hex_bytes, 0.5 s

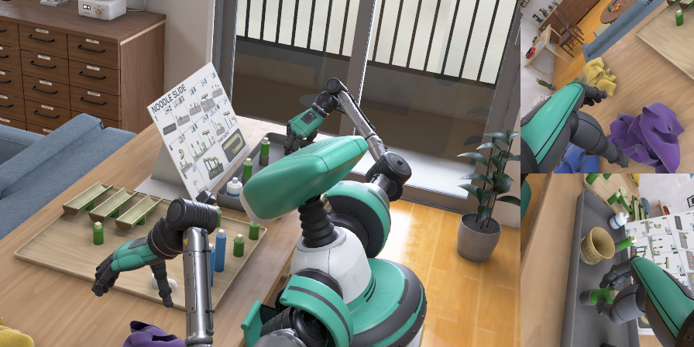R 189 905 1837, -16 97 16, -73 -1 -68, 19, tips 15 29 124, 24 64 125, 6 64 124, -10 43 56, -22 41 51. L -151 769 962, 0 100 0, 94 0 -33, 96, tips 15 12 123, 21 -106 124, 4 -106 125, -13 -107 122, -28 -104 102. Base. Camera 975, 4 47 88, 100 -9 0

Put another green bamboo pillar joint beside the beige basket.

7EF8017E57FC813801C417EF71884181086D819802870828800800800800800800800800800800800800000800800800800800800800800800800800800800800800800800800
